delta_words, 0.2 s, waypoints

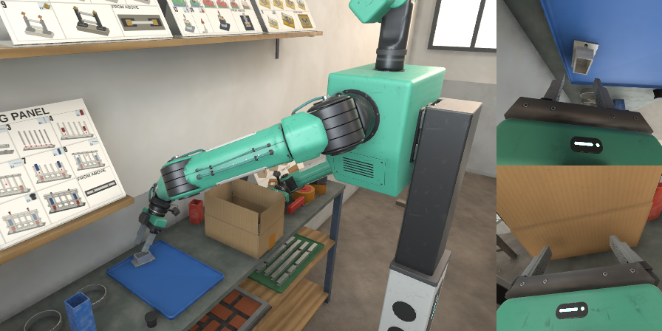R 70 754 1324, -59 22 -77, -79 0 61, 110. L -374 749 1054, -41 84 -35, 63 -1 -77, 54. Base. Camera 1619, 0 39 92, 100 -1 0

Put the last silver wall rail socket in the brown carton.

R right 0 L right 1 down 25 ccw 1 B500500500
